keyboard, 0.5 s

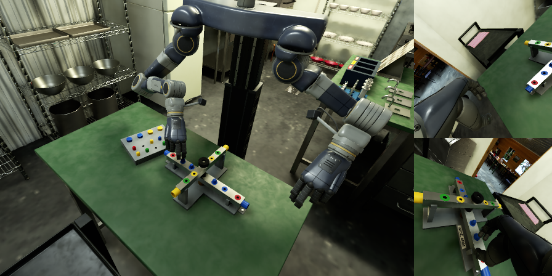R -63 597 620, 1 100 -6, 13 -6 -99, 24, tips 15 27 124, 23 66 124, 6 67 126, -10 40 66, -22 39 59. L 277 468 350, -1 100 0, 75 1 66, 37, tips 15 -21 125, 23 -72 125, 6 -73 125, -10 -40 66, -21 -39 60. Base. Camera 1527, 4 64 77, 100 -6 0

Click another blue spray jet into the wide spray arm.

R> f4 w2 index 1 1 0
